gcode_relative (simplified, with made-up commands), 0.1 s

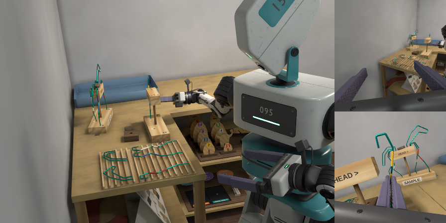R -32 -847 956, 85 -53 5, -46 -77 -45, 4. L 349 54 1089, 16 -98 -15, -98 -17 8, 128. Base. Camera 1067 683 1639, -57 -73 -37, -77 64 -7

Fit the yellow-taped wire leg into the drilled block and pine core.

T1 G91 G1 X2.8 Y2.4 Z-0.3 A-0.5 B0.9 C0.4 S0.5
